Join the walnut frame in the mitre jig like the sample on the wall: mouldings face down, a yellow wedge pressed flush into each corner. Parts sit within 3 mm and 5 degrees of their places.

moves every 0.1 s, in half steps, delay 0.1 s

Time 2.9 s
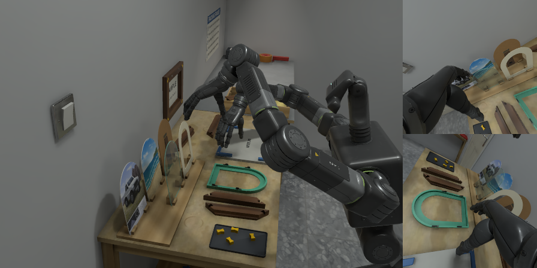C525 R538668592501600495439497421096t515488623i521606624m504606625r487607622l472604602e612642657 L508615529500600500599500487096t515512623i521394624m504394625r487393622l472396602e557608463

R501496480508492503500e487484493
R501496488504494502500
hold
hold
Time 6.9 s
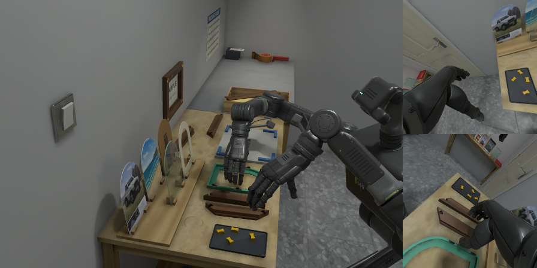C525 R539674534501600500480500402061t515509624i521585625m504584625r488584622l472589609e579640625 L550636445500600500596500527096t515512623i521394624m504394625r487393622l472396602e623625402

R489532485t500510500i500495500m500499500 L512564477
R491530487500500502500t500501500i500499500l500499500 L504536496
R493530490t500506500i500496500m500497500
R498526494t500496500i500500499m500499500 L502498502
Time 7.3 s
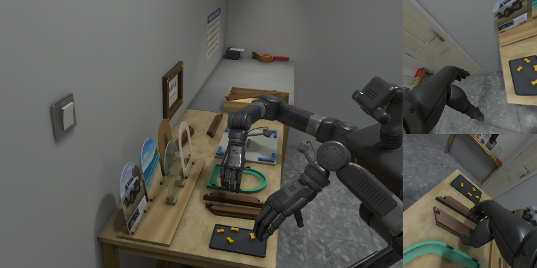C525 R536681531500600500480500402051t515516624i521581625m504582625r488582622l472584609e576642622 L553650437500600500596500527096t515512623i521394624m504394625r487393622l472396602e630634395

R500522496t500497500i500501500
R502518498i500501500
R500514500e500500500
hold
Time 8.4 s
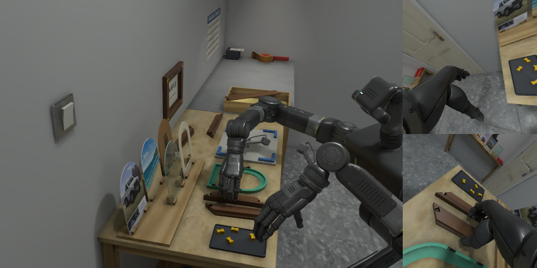C525 R536687530500600500480500402054t515512624i521581625m504581625r488582622l472584609e576644622 L553650438500600500596500527096t515512623i521394624m504394625r487393622l472396602e630633395

hold
R504516500t500503500i500497500m500497500r500497500l500497500
R504532502t500505500i500495500m500495500r500495500l500495500
R504532502t500505500i500495500m500495500r500495500l500495500
R502516502t500504500i500495500m500495500r500495500l500495500
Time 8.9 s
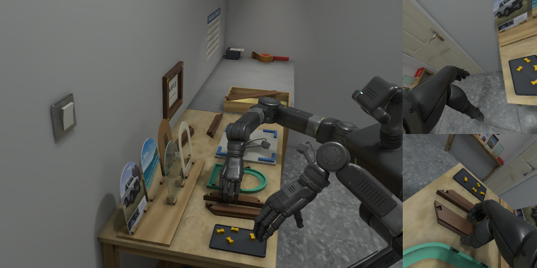C525 R536691530500600500480500402047t515516624i521578625m504578625r488579622l472580609e576645622 L553650438500600500596500527096t515512623i521394624m504394625r487393622l472396602e630633395

R502506500t500504500i500495500m500495500r500495500l500495500
Rt500504500i500495500m500495500r500495500l500495500
Rt500504500i500495500m500495500r500495500l500495500
Rt500504500i500495500m500495500r500495500l500495500
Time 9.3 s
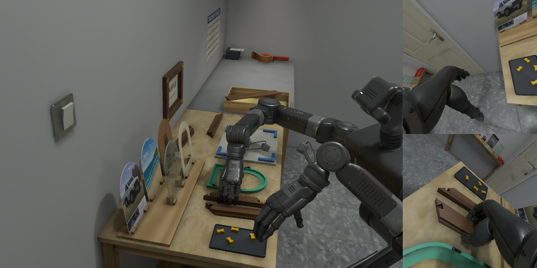C525 R536693530500600500480500402037t515520624i521572625m504572625r488573622l472574609e576646622 L553650438500600500596500527096t515512623i521394624m504394625r487393622l472396602e630633395

Rt500504500i500495500m500495500r500495500l500495500
Rt500504500i500495500m500498500r500495500l500495500
Rt500506499i500497499r500494500l500495500
Rt501518495i500492497m500496498r500496499
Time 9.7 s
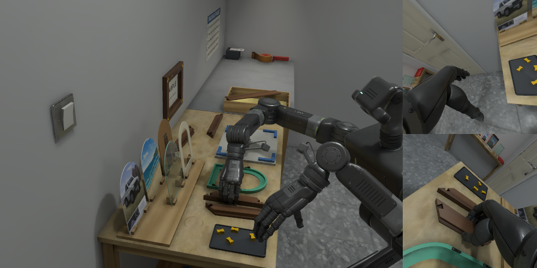C525 R536693530500600500480500402032t515521625i521568626m504568626r488567622l472568609e576646622 L553650438500600500596500527096t515512623i521394624m504394625r487393622l472396602e630633395

Rt502530491i500487496m500493497r500496499
R502494502t503531490i499485496m500492497r500495498
R502474500t502531489i499483495m500491497l500499500
R502450504
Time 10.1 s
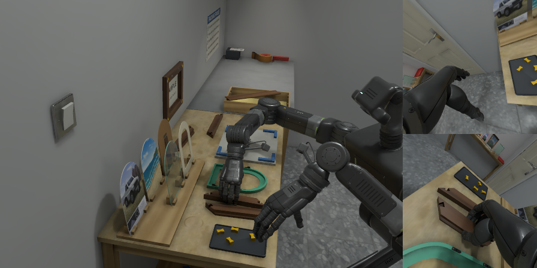C525 R536692530500600500480500402029t517525624i521568625m504567625r487566622l472565609e576646622 L553650438500600500596500527096t515512623i521394624m504394625r487393622l472396602e630633395

R507426522r501496499
R513414547t500530490e526476528
R522430581500498500500e548482551
R528456610
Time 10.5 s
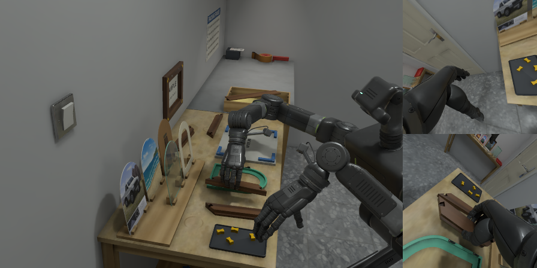C525 R537678536500600500480500402028t517525624i520568625m504567625r488566622l472564609e578643625 L553650437500600500596500527096t515512623i521394624m504394625r487393622l472396602e630633395

R531480626
R533492628 L502498502
R533498628500498498500
R533498628
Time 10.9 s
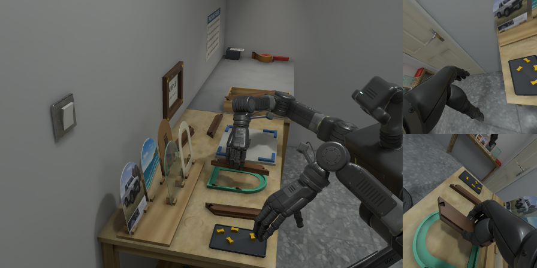C525 R543675561499600500481500402028t517525624i520568625m504567625r488566622l472564609e594644639 L553650438500600500596500527096t515512623i521394624m504394625r487393622l472396602e630633395

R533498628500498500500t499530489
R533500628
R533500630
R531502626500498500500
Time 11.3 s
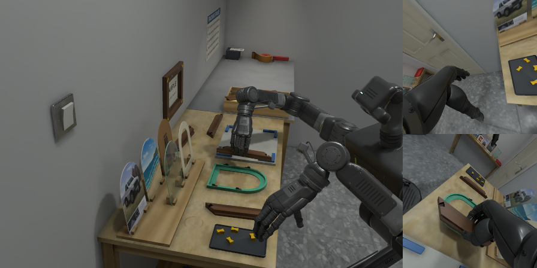C525 R550675588499600499482499402028t516525624i520568625m504567625r488566622l472564609e612649649 L553650438500600500596500527096t515512623i521394624m504394625r487393622l472396602e630633395

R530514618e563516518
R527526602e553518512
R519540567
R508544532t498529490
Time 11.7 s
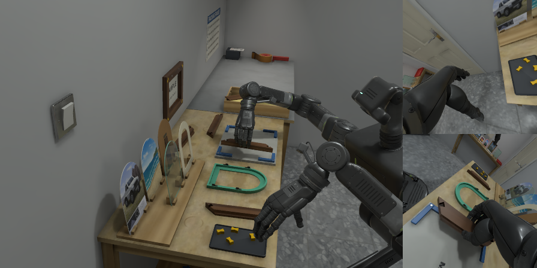C525 R555679610499600498482498402027t515526624i520568625m504567625r488566622l472564609e626652653 L553650438500600500596500527096t515512623i521394624m504394625r487393622l472396602e630634395

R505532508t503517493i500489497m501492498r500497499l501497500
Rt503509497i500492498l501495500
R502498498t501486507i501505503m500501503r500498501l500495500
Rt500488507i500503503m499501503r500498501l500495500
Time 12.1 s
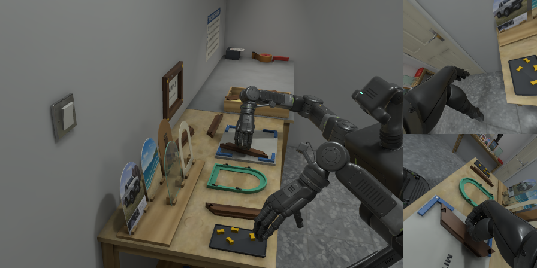C525 R555684613499600499482499402000t515548618i521556623m505556622r488561620l473561609e630653653 L553650438500600500596500527096t515512623i521394624m504394625r487393622l472396602e630634395

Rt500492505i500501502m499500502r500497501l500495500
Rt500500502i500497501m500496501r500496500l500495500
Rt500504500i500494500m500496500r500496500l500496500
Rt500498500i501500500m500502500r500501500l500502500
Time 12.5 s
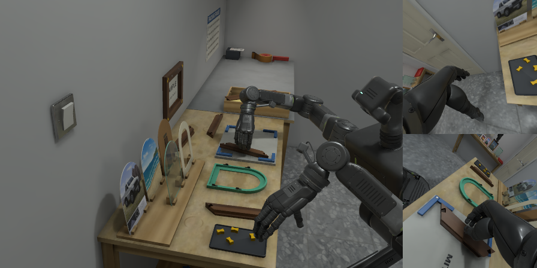C525 R555684613499600499482499402003t515538624i521557626m504556625r488557621l472555609e630653653 L553650438500600500596500527096t515512623i521394624m504394625r487393622l472396602e630634395

R502486502500504502500t500490500i500508500m500509500r500508500l500511500
R500474504498508502500t500484501i500515500m500511500r500514500l500517500
R499476510498518506500t500482500i500517500m500515500r500517500l500520500
R495486514497526508500t500482500i500518500m500517500r500518500l500515500
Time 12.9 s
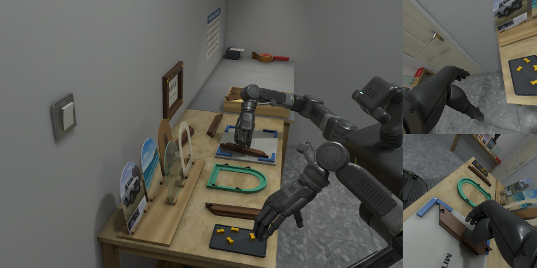C525 R555681613498600498479498402022t515528625i521565626m504564625r488567621l472567610e630653653 L553650438500600500596500527096t515512623i521394624m504394625r487393622l472396602e630634395

R495500514497526508500i500513500m500514500r500512500l501511500
R497508512496520506500t500492500m500509500l501507500
R498510506498512502500l500505500
R500504502500506502500
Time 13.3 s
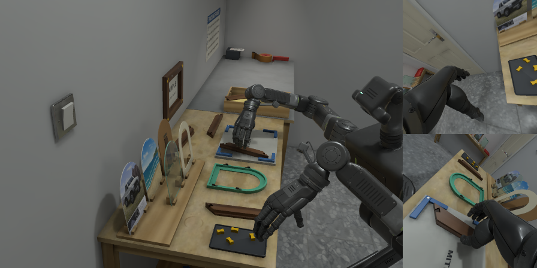C525 R554682616493600497463494407053t515513625i521581626m504580625r488581621l473582610e636654654 L553650438500600500596500527096t515512623i521394624m504394625r487393622l472396602e630634395

hold
hold
R502514498t500503500i500498500m500498500r500498500
R502532500t500506500i500495500m500495500r500495500l500497500
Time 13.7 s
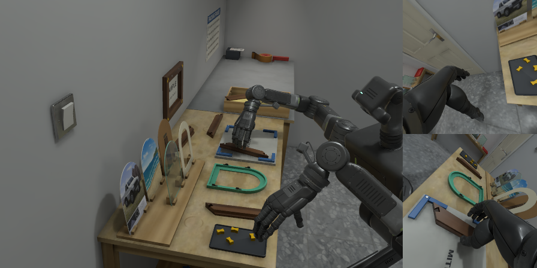C525 R553683616492600497462494408054t515512625i521581626m504581625r488581621l472584610e637654654 L553650438500600500596500527096t515512623i521394624m504394625r487393622l472396602e630634395

R502532500500500498500
R502516500t500505500i500495500m500495500r500495500l500497500
R502504498t500504500i500494500m500495500r500495500l500497500
Rt500504500i500494500m500495500r500495500l500497500
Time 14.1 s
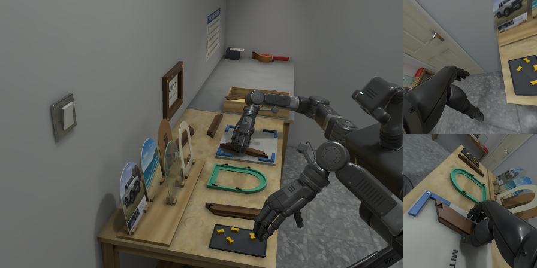C525 R553688616493600497462495408042t515518625i521575626m504575625r488576621l472580610e637654654 L553650438500600500596500527096t515512623i521394624m504394625r487393622l472396602e630634395

Rt500504500i500494500m500495500r500495500l500497500
Rt500505500i500494500m500495500r500495500l500497500
Rt500505500i500494500m500495500r500495500l500497500
Rt500500499i500498500m500495500r500495500l500496500
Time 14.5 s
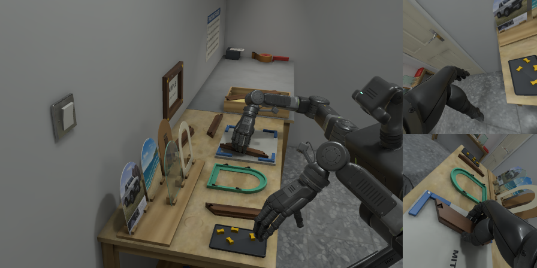C525 R554688616493600497462495408032t515522625i521569626m504569625r488569621l472576610e637654654 L553650438500600500596500527096t515512623i521394624m504394625r487393622l472396602e630634395

Rt501507498i500495498m500499499r500494500l500493500
Rt502520495i499490497m500497499r500498500l500490500
Rt503532490i499485495m500495497r500497499
R504494498t503533489i499484495m501494498r500496499
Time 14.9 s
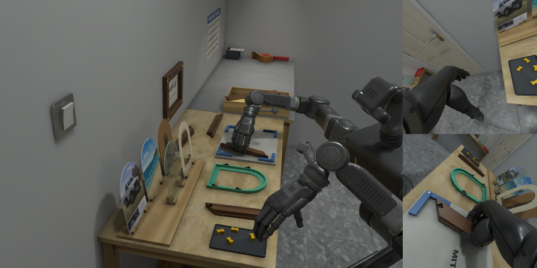C525 R554688616493600497462495408030t515523624i521567625m504567625r488567622l472567610e637654654 L553650438500600500596500527096t515512623i521394624m504394625r487393622l472396602e630634395

R504476498i500483494m501493497l501498500
R504458496502496500500
R505456488504482496500t502531489r500495498
R509468479503468492500i499482494
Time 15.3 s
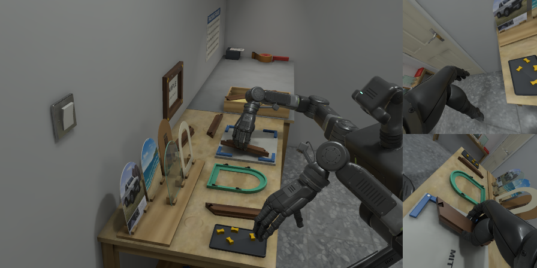C525 R554684616494600498464495407028t516524624i522567625m504567625r487567622l473564610e637653654 L553650438500600500596500527096t515512623i521394624m504394625r487393622l472396602e630634395

R508494477503470492500
R507516483502478494500
R505516492
R504506498500496498500
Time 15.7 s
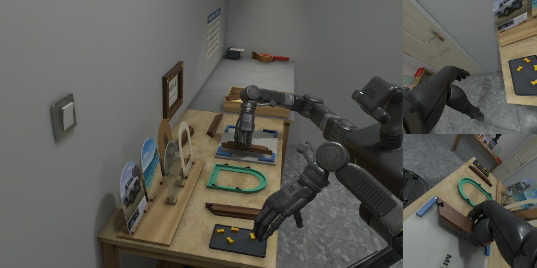C525 R555684612499600499482499402028t516524624i521567625m504567625r487566621l473564610e630652653 L553650438500600500596500527096t515512623i521394624m504394625r487393622l472396602e630634395

hold
hold
hold
R502506498502498498500
R502516498504498498500
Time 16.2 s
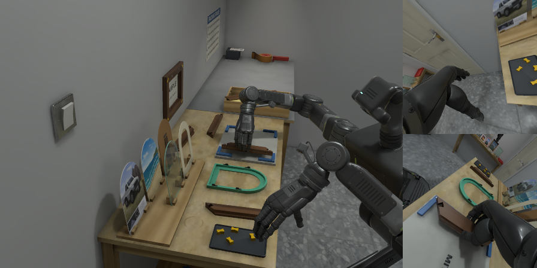C525 R555684612500600499483499402028t516524624i521567625m504567625r487566621l473564610e629652653 L553650438500600500596500527096t515512623i521394624m504394625r487393622l472396602e630634395

R500518498504498498500t500531490m500493498r501496499
R500512496
R498506496
R496504496
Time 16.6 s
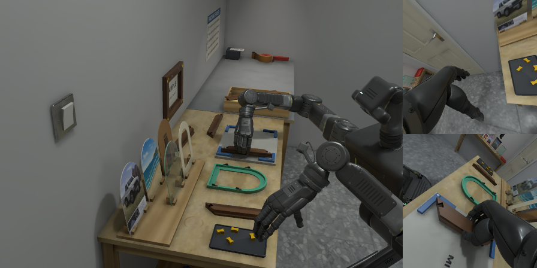C525 R555688612501600501484501401029t515524624i521567625m504567625r488567622l473564610e628652653 L553650438500600500596500527096t515512623i521394624m504394625r487393622l472396602e630634395

R496504494
R499504492
R501502492
R503500492
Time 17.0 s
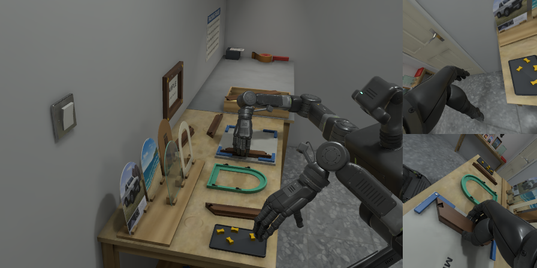C525 R554689611502600501484501401029t516524624i521567625m504567625r488567622l473564610e627651653 L553650438500600500596500527096t515512623i521394624m504394625r487393622l472396602e630634395

hold
R504498496
hold
hold
Rt499524493i499487497m500495499r500497499
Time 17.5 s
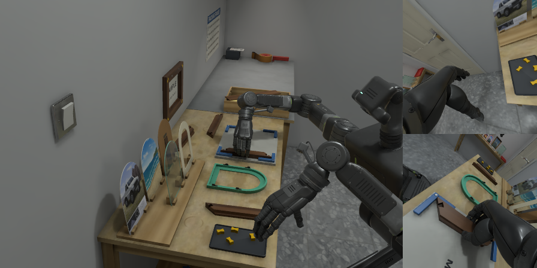C525 R554690611501600501483501401029t516524625i521567625m504567625r488566621l473564610e628651653 L553650438500600500596500527096t515512623i521394624m504394625r487393622l472396602e630634395

R502496496t500508498i500495499m500498499r500499500
Rt500499500i500501500m500501500r500501500l500501500
Rt500499500i500501500r500502500l500502500
Rt500499500i500502500m500502500r500503500l500503500
R502492500t500499500i500503500m500503500r500503500l500503500
R502472500t500496499i500506500m500506500r500506500l500507500
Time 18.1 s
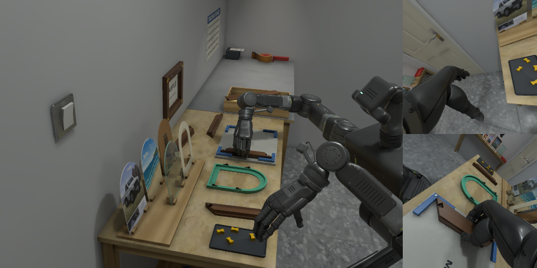C525 R554690610502600501484501401033t516520625i521568626m504568625r488568622l473566610e628651653 L553650438500600500596500527096t515512623i521394624m504394625r487393622l472396602e630634395

R500450494t499491499i500511500m500511500r500511500l501513500
R496432468i500510500m500510501r500511500l501513500
R492426436t499495500m500507500l500510499
R485444403l499506499
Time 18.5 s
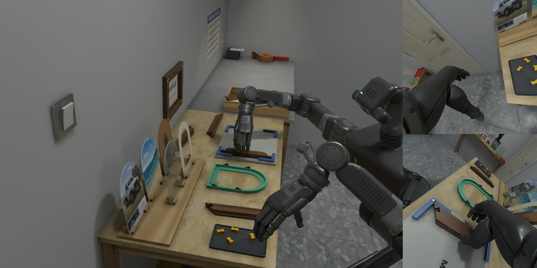C525 R554681608501600500484501401051t515513624i521579626m504578625r488579622l473578610e625651653 L553650438500600500596500527096t515512623i521394624m504394625r487393622l472396602e630634395

R480468381
R477488369t500501500l500501500
R477494367
R479498367498500502500e417480464
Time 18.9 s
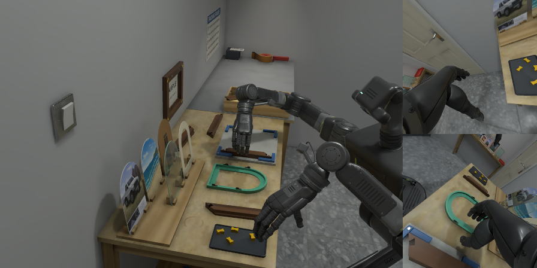C525 R550674586502600501484501401055t515512624i521581626m504581625r488581622l472584609e611649649 L553650438500600500596500527096t515512623i521394624m504394625r487393622l472396602e630634395

R479498367e417476456
R479496367e414476446
R477498367e411478436
R477498369
